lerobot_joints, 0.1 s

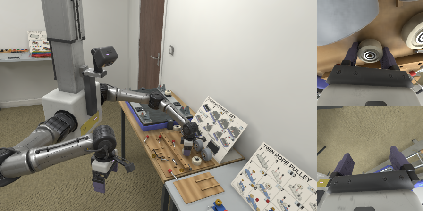R joints 151 73 -131 108 110 -102 31, 406 -448 315, 0 0 -100, 0 -100 0, 94. L joints 83 23 -96 62 88 -79 -135, 660 178 21, -1 0 -100, 11 -99 0, 57. Torso joints 235. Base. Camera 689 -986 932, -18 87 -46, 97 23 7
{"right_j1.pos": 150.5, "right_j2.pos": 73.5, "right_j3.pos": -130.8, "right_j4.pos": 108.4, "right_j5.pos": 109.9, "right_j6.pos": -102.5, "right_j7.pos": 31.2, "right_grip.pos": 100, "left_j1.pos": 82.5, "left_j2.pos": 23.4, "left_j3.pos": -95.6, "left_j4.pos": 61.7, "left_j5.pos": 88.3, "left_j6.pos": -79.4, "left_j7.pos": -135.1, "left_grip.pos": 61, "t1.pos": 235.0, "forward.pos": 0.0, "left.pos": 0.0, "turn_left.pos": 0.0}

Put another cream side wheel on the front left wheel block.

{"right_j1.pos": 150.5, "right_j2.pos": 73.4, "right_j3.pos": -130.8, "right_j4.pos": 108.4, "right_j5.pos": 109.9, "right_j6.pos": -102.5, "right_j7.pos": 31.2, "right_grip.pos": 100, "left_j1.pos": 82.8, "left_j2.pos": 23.6, "left_j3.pos": -95.5, "left_j4.pos": 62.1, "left_j5.pos": 88.3, "left_j6.pos": -79.7, "left_j7.pos": -135.0, "left_grip.pos": 51, "t1.pos": 235.1, "forward.pos": -0.1, "left.pos": 0.2, "turn_left.pos": 0.0}
